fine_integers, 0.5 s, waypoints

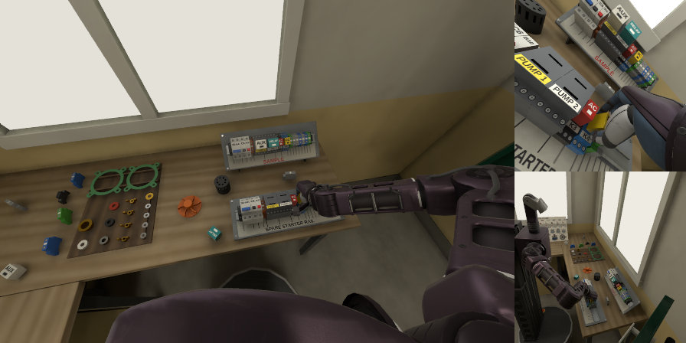R 423 -125 64, 2 -2 -100, 96 27 1, 13, tips 7 20 104, 13 53 104, 5 38 52, -8 36 48, -18 35 43. Base. Camera 118 2 665, 56 5 -83, 8 -100 0
42274,-12531,6360,18793,24853,-94,1263,723,1993,10374,1300,5255,10439,525,3777,5236,-830,3573,4751,-1847,3507,4298,0,0,0

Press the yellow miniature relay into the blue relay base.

41954,-11924,5323,18638,25117,-147,0,1723,6032,8425,2099,1693,8234,518,3790,5301,-841,3496,4814,-1797,3420,4287,-6,26,3
